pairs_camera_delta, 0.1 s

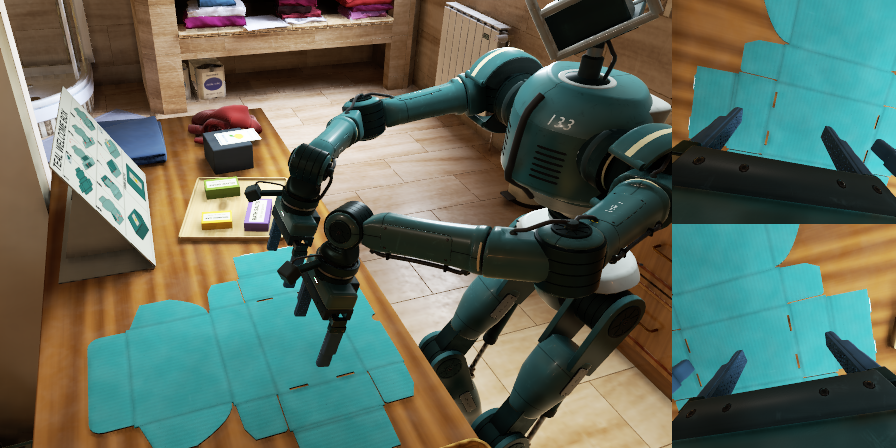R -104 73 1117, -28 85 45, -34 -53 78, 110. L -39 178 959, -28 85 45, -34 -53 78, 110. Base. Camera 778, 3 -83 -55

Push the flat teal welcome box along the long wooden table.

R: position x=-3 y=+8 z=+4 rotation rx=-0.1 ry=+0.0 rz=+0.0 | L: position x=-2 y=+8 z=+4 rotation rx=+0.1 ry=+0.0 rz=+0.0 | base forward=+0 left=+0 turn_left=+0.0
